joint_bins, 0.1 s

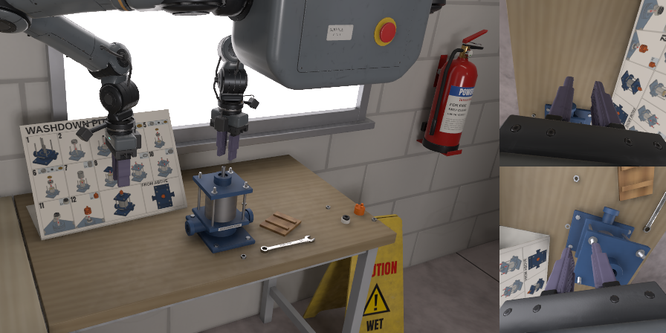R joints 73 14 -107 89 -68 -16 47, 415 -42 990, 0 0 -100, -90 -44 0, 28. L joints 76 52 -114 110 -59 -20 55, 363 269 988, 0 0 -100, 100 0 0, 28. Torso joints 645. Base. Camera -747 577 1570, 78 -47 -42, -48 -87 9

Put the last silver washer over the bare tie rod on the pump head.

132 124 123 122 132 134 92 80 128 128 128 128 128 128 128 76 128 128 128 128
